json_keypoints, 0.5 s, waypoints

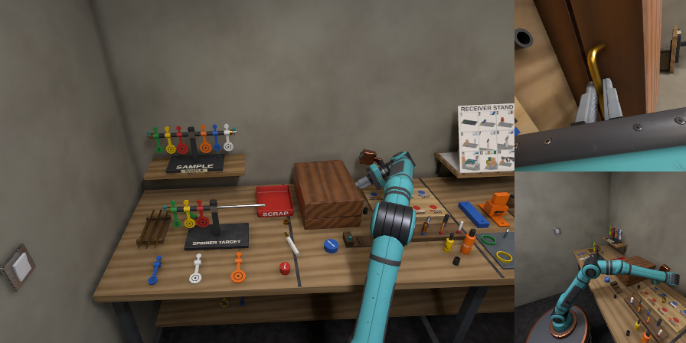R 627 -545 94, 41 76 -51, 24 45 86, 10. Base. Camera -215 454 939, 74 -42 -52, -51 -86 -4
{"arm": {"points": [577.7, -635.4, 154.7, 623.5, -551.2, 81.0, 630.6, -537.9, 106.7]}, "base": [0.0, 0.0, 0.000]}

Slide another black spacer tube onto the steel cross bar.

{"arm": {"points": [577.4, -638.1, 144.9, 624.8, -551.1, 76.4, 629.5, -542.4, 93.8]}, "base": [0.0, 0.1, 0.000]}
